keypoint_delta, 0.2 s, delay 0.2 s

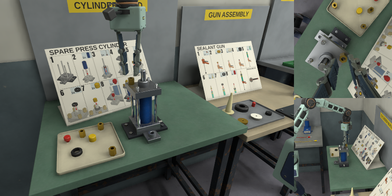R -55 177 590, 1 100 0, -97 1 25, 25. Base. Camera 400, 0 44 90, 100 1 0

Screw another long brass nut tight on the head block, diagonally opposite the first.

R500500499495499536505499467 B500500500
